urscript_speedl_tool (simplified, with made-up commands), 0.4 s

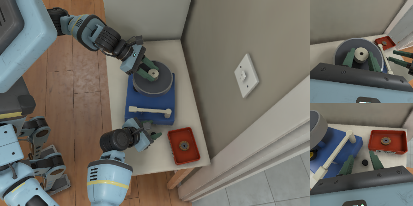R 78 910 344, 65 62 45, 57 0 -82, 48. L 66 823 537, 79 55 -26, -32 1 -95, 38. Base. Camera 984, 8 89 45, 100 -9 0

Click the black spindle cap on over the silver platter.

right: speedl(in_tool([-0.043, 0.008, 0.029, 0.03, 0.00, -0.03]), a=5)
right: rq_move(144)
left: speedl(in_tool([-0.015, 0.017, 0.020, -0.02, -0.01, 0.02]), a=5)
left: rq_move(254)
set_base([0.000, 0.000, 0.000])
